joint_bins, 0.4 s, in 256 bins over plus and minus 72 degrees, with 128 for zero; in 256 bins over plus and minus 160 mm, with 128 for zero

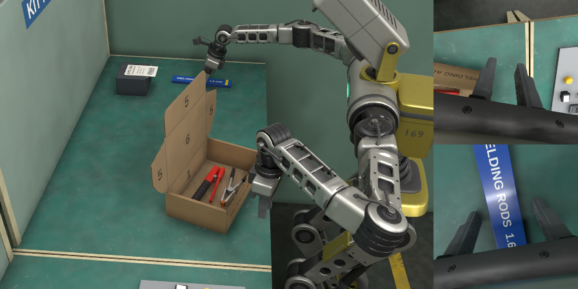R joints 74 49 -80 51 -95 61 -4, 613 -441 15, 36 3 -93, 9 -100 0, 72. L joints 79 93 -66 133 99 -99 30, 281 349 152, 0 0 -100, 20 98 0, 26. Torso joints 352. Base. Camera 237 1261 1028, 14 -78 -60, -98 -20 3

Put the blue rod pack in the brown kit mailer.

128 128 128 129 128 128 128 80 128 128 128 128 128 128 128 61 128 128 128 128
